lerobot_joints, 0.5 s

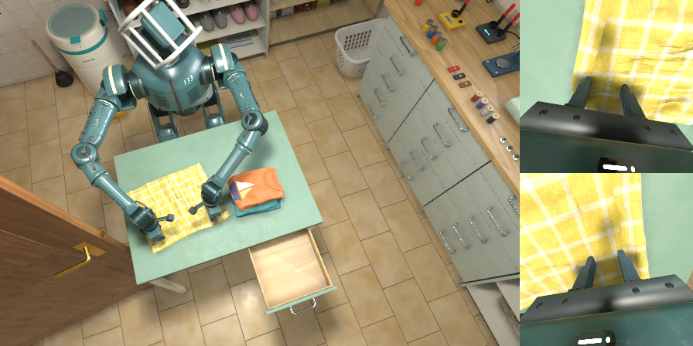R joints 92 29 -108 64 -80 72 -68, 590 -203 815, 3 5 -100, 98 21 4, 41. L joints 94 10 -111 66 -74 63 -30, 562 14 816, 6 -17 -98, -99 -16 -4, 51. Torso joints 317. Base. Camera 1015 108 2184, -39 11 -92, 26 97 0
{"right_j1.pos": 91.7, "right_j2.pos": 28.8, "right_j3.pos": -107.7, "right_j4.pos": 64.3, "right_j5.pos": -79.5, "right_j6.pos": 72.1, "right_j7.pos": -68.2, "right_grip.pos": 37, "left_j1.pos": 93.6, "left_j2.pos": 10.5, "left_j3.pos": -111.2, "left_j4.pos": 65.5, "left_j5.pos": -74.3, "left_j6.pos": 62.7, "left_j7.pos": -29.8, "left_grip.pos": 46, "t1.pos": 317.0, "forward.pos": 0.0, "left.pos": 0.0, "turn_left.pos": 0.0}

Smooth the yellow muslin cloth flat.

{"right_j1.pos": 91.1, "right_j2.pos": 26.8, "right_j3.pos": -107.3, "right_j4.pos": 60.5, "right_j5.pos": -79.0, "right_j6.pos": 72.6, "right_j7.pos": -70.0, "right_grip.pos": 56, "left_j1.pos": 92.9, "left_j2.pos": 9.4, "left_j3.pos": -110.6, "left_j4.pos": 61.9, "left_j5.pos": -73.6, "left_j6.pos": 63.7, "left_j7.pos": -32.3, "left_grip.pos": 56, "t1.pos": 316.9, "forward.pos": 0.1, "left.pos": 0.1, "turn_left.pos": 0.0}
